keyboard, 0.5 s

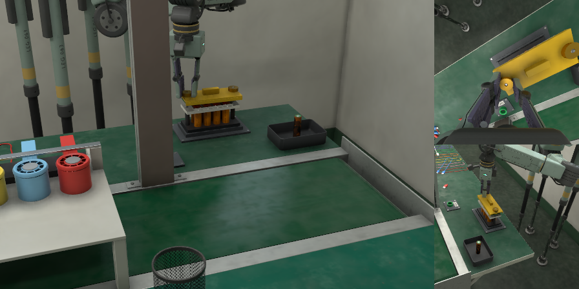R -73 510 1328, 0 100 0, 98 0 -18, 23. Camera 633, 0 45 89, 100 -1 0

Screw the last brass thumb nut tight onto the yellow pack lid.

> e64 x7
